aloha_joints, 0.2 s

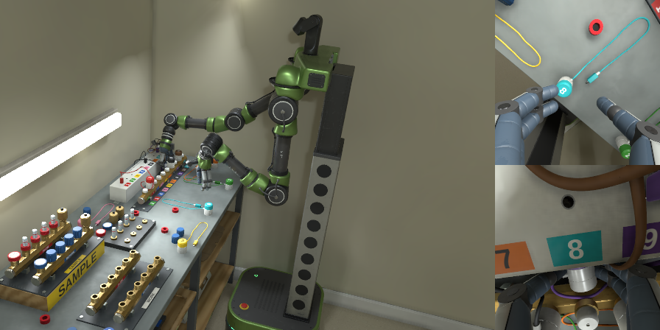R joints -4 45 40 39 -82 93, 710 -111 36, -2 -1 -100, -5 -100 1, 29, tips 0 -21 144, 12 24 147, -12 27 147. L joints 8 -9 136 34 -100 137, 401 203 142, 0 -1 -100, 64 -77 0, 49, tips 0 34 145, 12 -32 146, -12 -33 146. Torso joints 627. Base. Camera -161 2007 1119, 18 -89 -41, -96 -24 10
[0.136, -0.159, 2.369, 0.589, -1.752, 2.383, 0.39, 0.000, 0.034, 0.145, 0.012, -0.032, 0.146, -0.012, -0.033, 0.146, -0.066, 0.781, 0.704, 0.687, -1.439, 1.616, 0.23, 0.000, -0.021, 0.144, 0.012, 0.024, 0.147, -0.012, 0.027, 0.147, 0.627, 0.000, 0.000, 0.000]

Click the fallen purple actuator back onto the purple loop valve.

[0.136, -0.163, 2.374, 0.590, -1.752, 2.382, 0.39, 0.000, 0.034, 0.145, 0.012, -0.033, 0.146, -0.012, -0.033, 0.146, -0.061, 0.754, 0.799, 0.697, -1.494, 1.653, 0.11, 0.000, 0.016, 0.122, 0.012, -0.009, 0.132, -0.012, -0.007, 0.132, 0.627, 0.000, 0.000, 0.000]
